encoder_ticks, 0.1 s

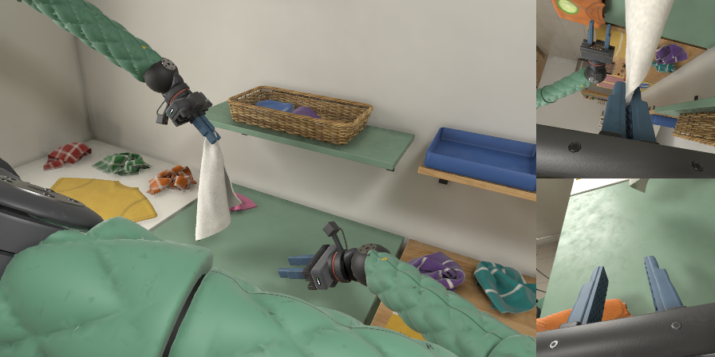R joints 51 68 -78 110 -41 43 -89, 633 -240 945, 1 91 -42, 100 -1 0, 40. L joints 127 34 -142 113 3 25 -92, 715 30 1182, 0 -77 -64, 100 0 -1, 3. Torso joints 796. Base. Camera -31 -546 1558, 77 43 -46, 50 -87 3
2627,2820,1165,3301,1582,2533,1033,40,3498,2429,429,3334,2084,2337,1007,3,796,0,0,2048

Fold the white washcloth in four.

2626,2820,1165,3300,1582,2533,1033,40,3498,2430,429,3333,2084,2339,1006,0,796,0,0,2048
